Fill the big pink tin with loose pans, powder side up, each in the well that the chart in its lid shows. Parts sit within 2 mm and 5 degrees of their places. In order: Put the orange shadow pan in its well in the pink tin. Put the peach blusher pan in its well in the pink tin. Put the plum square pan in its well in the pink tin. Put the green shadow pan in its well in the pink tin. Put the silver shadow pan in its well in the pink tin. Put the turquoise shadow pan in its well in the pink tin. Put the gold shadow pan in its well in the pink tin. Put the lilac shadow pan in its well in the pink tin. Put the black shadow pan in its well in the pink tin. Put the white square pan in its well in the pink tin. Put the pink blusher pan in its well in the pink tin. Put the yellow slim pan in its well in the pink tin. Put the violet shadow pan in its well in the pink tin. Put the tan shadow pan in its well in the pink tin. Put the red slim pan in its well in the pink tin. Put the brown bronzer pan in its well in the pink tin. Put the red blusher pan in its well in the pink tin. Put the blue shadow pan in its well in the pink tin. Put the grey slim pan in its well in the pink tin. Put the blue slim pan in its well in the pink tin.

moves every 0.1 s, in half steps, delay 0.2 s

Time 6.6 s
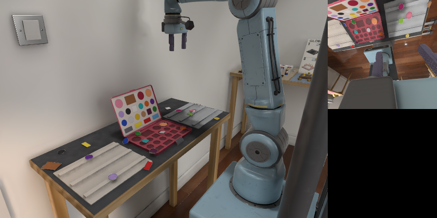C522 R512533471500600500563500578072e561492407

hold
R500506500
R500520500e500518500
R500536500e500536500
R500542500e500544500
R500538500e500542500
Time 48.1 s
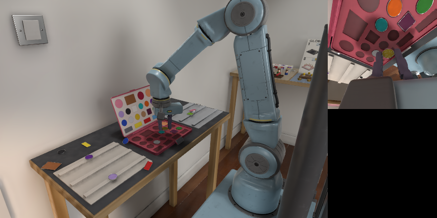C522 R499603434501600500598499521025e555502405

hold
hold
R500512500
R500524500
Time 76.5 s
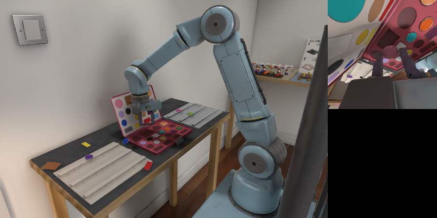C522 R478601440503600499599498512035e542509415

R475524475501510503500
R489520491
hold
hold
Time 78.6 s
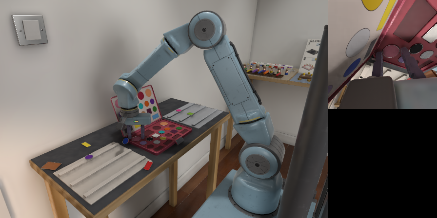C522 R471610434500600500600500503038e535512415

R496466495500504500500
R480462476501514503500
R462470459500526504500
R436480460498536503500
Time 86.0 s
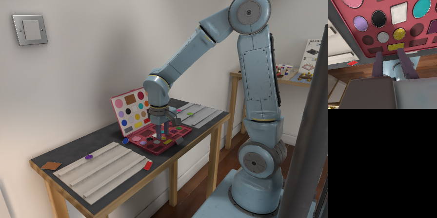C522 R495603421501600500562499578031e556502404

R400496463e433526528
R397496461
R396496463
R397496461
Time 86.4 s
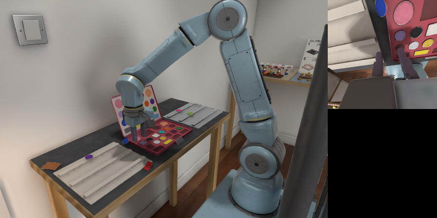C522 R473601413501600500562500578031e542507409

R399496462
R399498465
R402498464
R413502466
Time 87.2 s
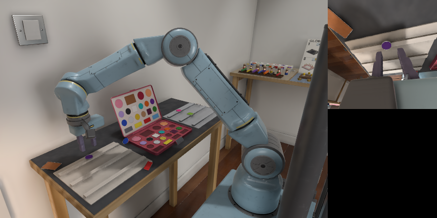C522 R437603400501600500562500578031e513524408

R500500500
hold
hold
hold
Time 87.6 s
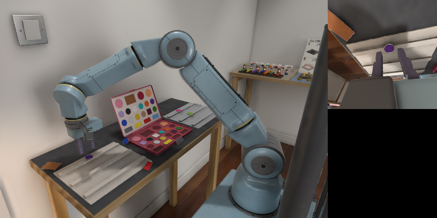C522 R436604400500600500562500578031e512525408

R503512499
R504524500
R504526500
R502522501
R502516501
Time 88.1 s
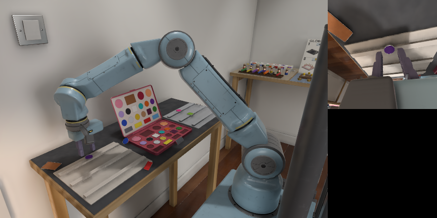C522 R437607400500600500562500578031e512525408

R500510500
R500504500
hold
hold
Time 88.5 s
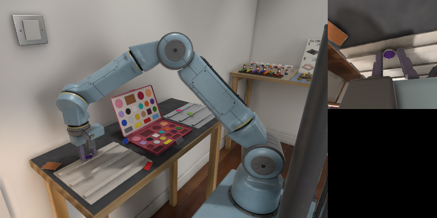C522 R437610400500600500562500578031e511526408

R500500500502500501492
hold
hold
hold
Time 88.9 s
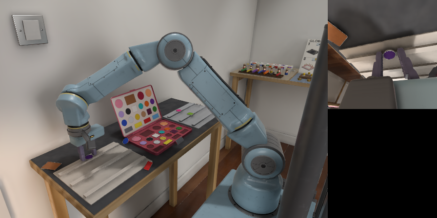C522 R437610400500600500562500578026e511526408

R500496500
R502480501500500500497
R507462504500498500500
R527454521500490500500
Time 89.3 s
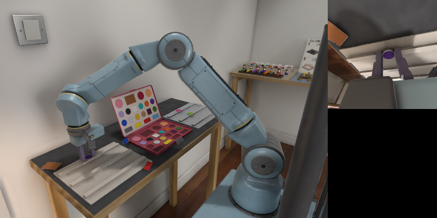C522 R437609400500600500562500578025e512525408

R550460541500482500500
R572474559499476502500
R582490565500472500500
R587498569498470499500e572466531
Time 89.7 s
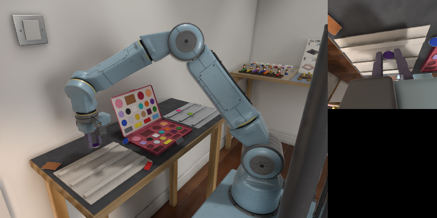C522 R447601408499600500552500585025e522518411

R588498567500470500500e572470529
R588498570500470500500
R587498569501470498500
R587498571501470498500
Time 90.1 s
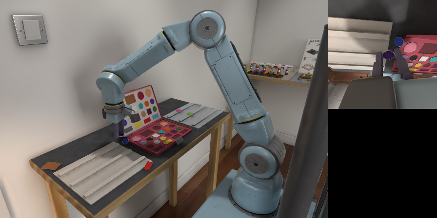C522 R466600423499600500532500595025e538511417

R587498569500470500500
R590498571500470500500
R587498569500470500500
R587498571500468500500
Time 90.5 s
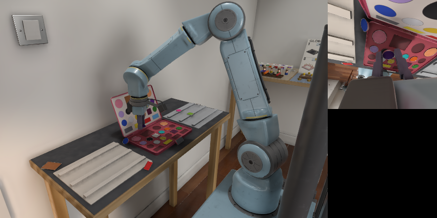C522 R485600438499600500510500599025e552506417

R586498570501470498500
R583502567501472498500
R573510557500474500500
R549524538500482500500
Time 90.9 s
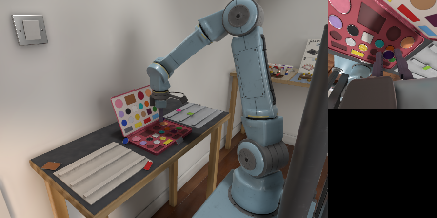C522 R504600453500600500488500599025e562504417

R523534517500492500500
R507526504
hold
hold
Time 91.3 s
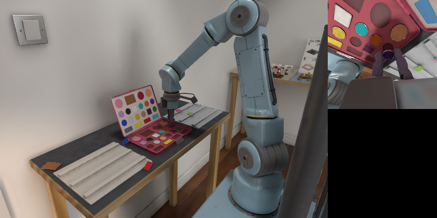C522 R511605458500600499480501598025e563504420

hold
R500512500
R503522499501500498500
R503524499
R503520499
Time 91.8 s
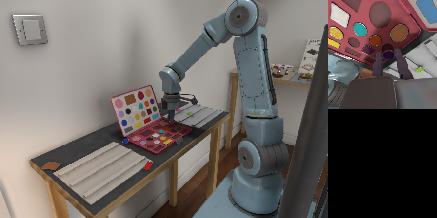C522 R511607458500600500480500598025e562505421

R502516501
R500510500500500500503
R500504500
R500502500
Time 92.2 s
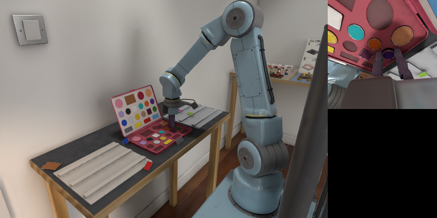C522 R512611458501600500480500598026e561506423

R500498500
R501496498
hold
R500498500
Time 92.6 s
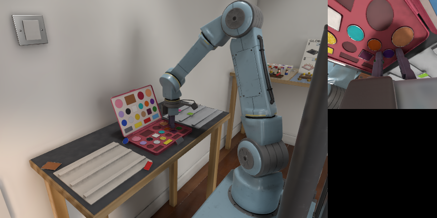C522 R512611458500600500480500598028e561506423

hold
hold
R502480501500500500503
R505462508
R519462533496500502500
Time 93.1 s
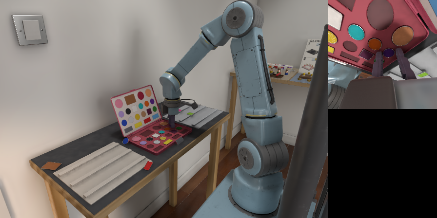C522 R512609458500600500480500598029e562505421

R533474561491500506500
R547486579490500508500
R550494586490500508500
R552498590489500507500
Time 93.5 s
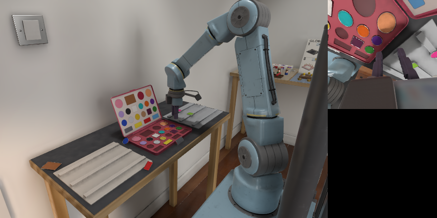C522 R518603469497600496479504598031e567505423

R552500590489500507500e532524562
R553498592490500508500
R551498591490500508500
R552498590490500508500
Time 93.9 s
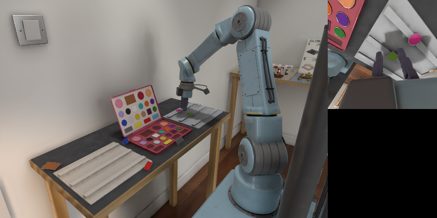C522 R530602488491599487479511597031e573510436

R551500589490500508500
R553500592490502508500
R552500590490502508500
R549500583490500508500
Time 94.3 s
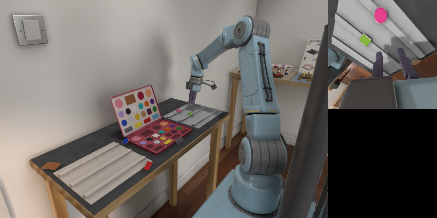C522 R541602508485597480478517596031e579518450

R543504574491500506500
R526514549495500504500
R513524525498500503500
R505518508
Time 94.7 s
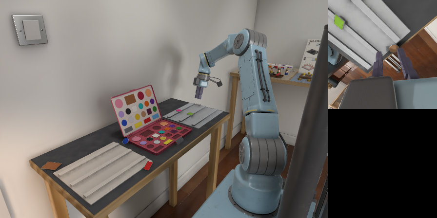C522 R550603523480595474478521595031e583529462

R502508504
R500500500
hold
R498500499
